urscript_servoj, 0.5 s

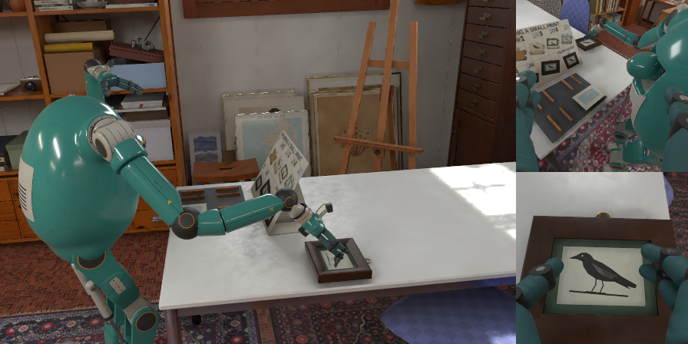R joints 22 45 19 74 29 -59 98, 525 -662 70, 59 -34 -74, -45 -89 5, 80, tips 0 -50 146, 12 47 146, -12 48 147. L joints 36 45 52 130 -47 106 -87, 245 257 463, 16 -93 -34, -98 -20 9, 126, tips 0 75 145, 12 -74 147, -12 -74 147. Torso joints 474. Base. Camera -421 -1575 837, 54 76 -37, 80 -59 -4
servoj([0.3772, 0.7838, 0.3350, 1.2860, 0.5013, -1.0245, 1.7167]) # right
rq_move(94) # right
set_thumb([0.000, -0.050, 0.146]) # right
set_index([0.012, 0.047, 0.146]) # right
set_middle([-0.012, 0.048, 0.147]) # right
servoj([0.6370, 0.7803, 0.9157, 2.2700, -0.8179, 1.8533, -1.5235]) # left
rq_move(0) # left
set_thumb([0.000, 0.075, 0.145]) # left
set_index([0.012, -0.074, 0.147]) # left
set_middle([-0.012, -0.074, 0.147]) # left
set_torso([0.474])
set_base([0.000, 0.000, 0.0000])

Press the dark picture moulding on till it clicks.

rq_move(0) # right
set_thumb([0.000, -0.073, 0.146]) # right
set_index([0.012, 0.074, 0.146]) # right
set_middle([-0.012, 0.074, 0.147]) # right
set_base([0.000, 0.000, -0.0001])
